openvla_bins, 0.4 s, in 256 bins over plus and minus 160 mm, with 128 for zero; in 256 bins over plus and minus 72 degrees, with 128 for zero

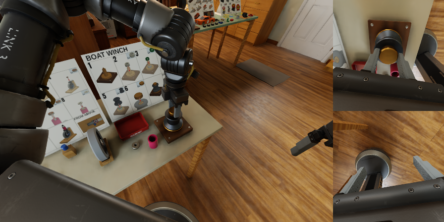R 414 124 356, 0 67 74, 95 23 -21, 110. L 29 -4 530, 0 67 75, 37 69 -62, 41. Base. Head 18 48. Camera 1287, 0 -67 -74

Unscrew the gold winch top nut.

128 128 128 128 128 128 255 128 127 127 128 72 65 72 128 128 128 128 128
